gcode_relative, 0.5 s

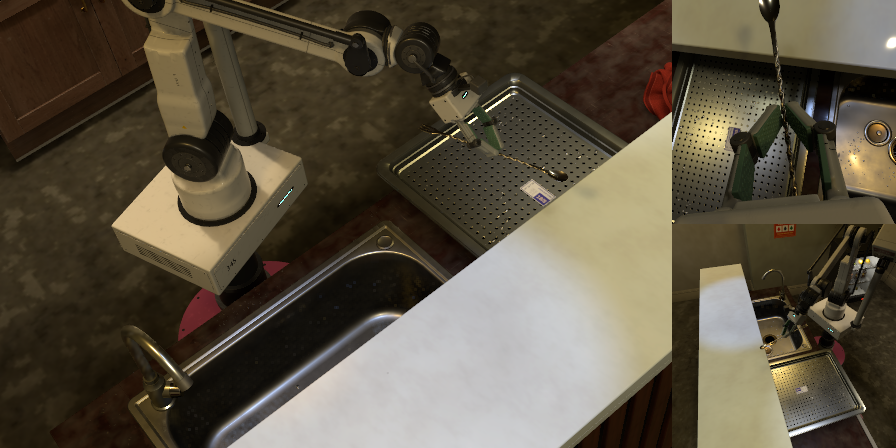R 681 156 581, 62 -3 -78, -4 -100 0, 6. Camera 1257 -974 1941, -43 47 -77, 84 53 -14

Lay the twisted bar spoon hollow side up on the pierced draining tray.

G91 G1 X-28.5 Y102.4 Z-46.6 A0.0 B0.0 C8.1 S0.1
